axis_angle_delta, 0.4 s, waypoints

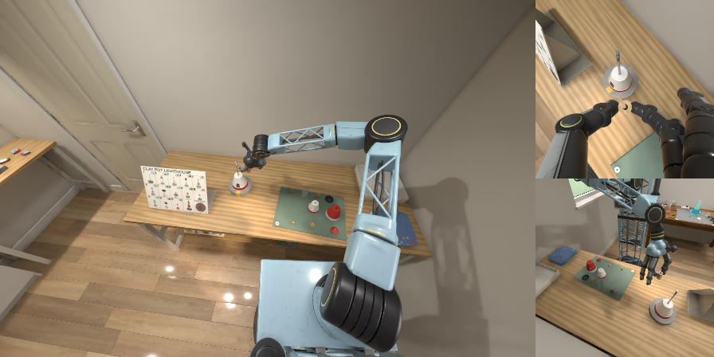R 727 341 309, 35 32 -88, 68 -74 0, 16, tips 0 -21 175, 30 95 177, 0 18 178, -30 95 177. Camera 16 206 1090, 63 2 -78, 3 -100 0

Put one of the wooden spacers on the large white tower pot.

position: 5.1 7.5 3.0; rotation: 0.08 -0.16 0.98 3.2; gripper: 0.1; thumb: 0.0 1.1 -0.4; index: 0.0 0.0 0.0; middle: 0.0 -1.6 -0.6; ring: 0.0 0.0 0.0
